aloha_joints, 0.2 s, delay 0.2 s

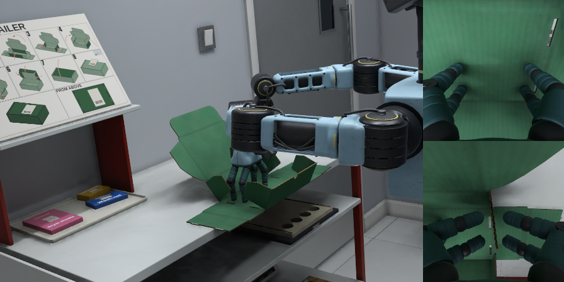R joints 96 21 -95 65 -86 88 -47, 589 -118 909, 7 -1 -100, 1 -100 1, 21, tips 19 -18 109, 19 19 109, -19 19 109, -19 -19 109. L joints 94 14 -98 69 -84 84 146, 540 43 866, 0 0 -100, -1 100 0, 81, tips 19 49 131, 19 -48 131, -19 -49 131, -19 49 131. Torso joints 610. Base. Camera -377 1260 1412, 63 -74 -25, -78 -62 -11
[1.640, 0.241, -1.716, 1.209, -1.462, 1.475, 2.541, 0.73, 0.019, 0.049, 0.131, 0.019, -0.048, 0.131, -0.019, -0.049, 0.131, -0.019, 0.049, 0.131, 1.681, 0.361, -1.655, 1.129, -1.508, 1.530, -0.817, 0.19, 0.019, -0.018, 0.109, 0.019, 0.019, 0.109, -0.019, 0.019, 0.109, -0.019, -0.019, 0.109, 0.610, 0.000, 0.000, 0.000]

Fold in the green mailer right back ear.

[1.624, 0.237, -1.727, 1.205, -1.470, 1.460, 2.538, 0.77, 0.019, 0.049, 0.132, 0.019, -0.054, 0.131, -0.019, -0.047, 0.131, -0.019, 0.048, 0.132, 1.664, 0.359, -1.661, 1.125, -1.515, 1.511, -0.819, 0.06, 0.019, -0.011, 0.109, 0.019, 0.011, 0.109, -0.019, 0.012, 0.109, -0.019, -0.011, 0.109, 0.609, 0.000, 0.000, 0.000]
